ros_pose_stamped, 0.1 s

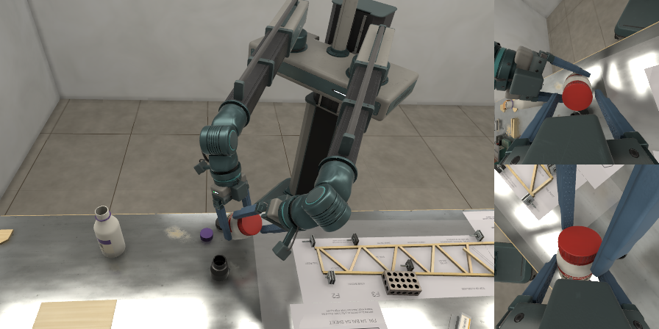R 785 228 78, 1 30 -95, 100 -1 0, 67. L 786 267 126, 0 -66 -75, -52 64 -57, 72. Camera 1209 564 772, -59 -45 -67, -65 75 6
right_pose: {position: {x: 0.7853, y: 0.2281, z: 0.0776}, orientation: {x: -0.701, y: -0.697, z: -0.109, w: 0.106}}
right_gripper: {position: 0.0668}
left_pose: {position: {x: 0.7860, y: 0.2665, z: 0.1260}, orientation: {x: 0.251, y: -0.901, z: 0.341, w: 0.095}}
left_gripper: {position: 0.0717}

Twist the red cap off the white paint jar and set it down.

right_pose: {position: {x: 0.7852, y: 0.2281, z: 0.0782}, orientation: {x: -0.701, y: -0.697, z: -0.109, w: 0.105}}
right_gripper: {position: 0.0571}
left_pose: {position: {x: 0.7858, y: 0.2665, z: 0.1258}, orientation: {x: 0.251, y: -0.901, z: 0.341, w: 0.095}}
left_gripper: {position: 0.0317}
